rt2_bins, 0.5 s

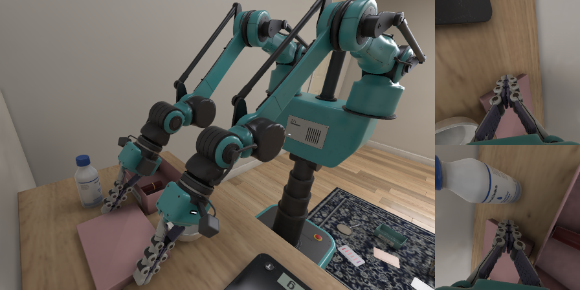R 881 -92 903, 62 -1 -79, -79 0 -62, 0. L 882 108 904, 62 1 -79, 79 0 62, 0. Camera 959 349 1269, -62 -66 -43, -75 66 7

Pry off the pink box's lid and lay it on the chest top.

0 124 120 173 123 127 131 255 126 129 172 125 128 134 255
